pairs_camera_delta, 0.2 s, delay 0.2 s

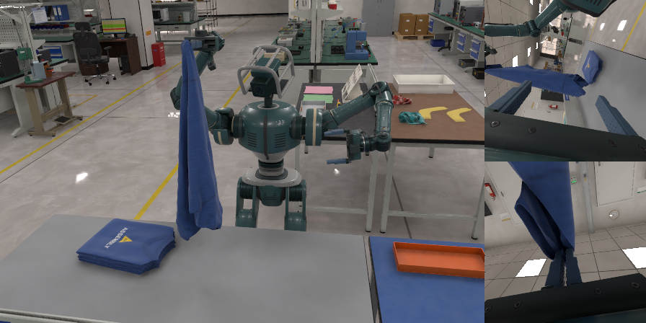R -174 -381 1360, -34 32 -88, 94 10 -33, 5. L 342 -54 1638, -99 11 13, 15 91 39, 110. Base. Camera 1875, -4 -91 -41

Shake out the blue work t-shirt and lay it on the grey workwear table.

R: position x=-18 y=+26 z=-10 rotation rx=+0.6 ry=+9.7 rz=+4.2 grip=+2 | L: position x=+0 y=+0 z=+0 | base forward=+0 left=+0 turn_left=+0.0
